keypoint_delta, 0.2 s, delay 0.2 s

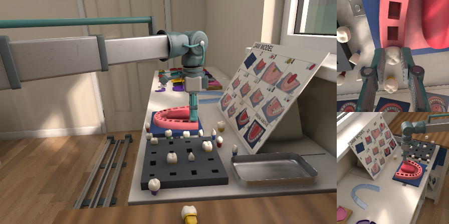R 66 274 679, -1 100 0, 9 0 100, 21. Base. Camera 338, -2 36 93, 100 6 0

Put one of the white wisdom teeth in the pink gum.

R500503500499499485501499515
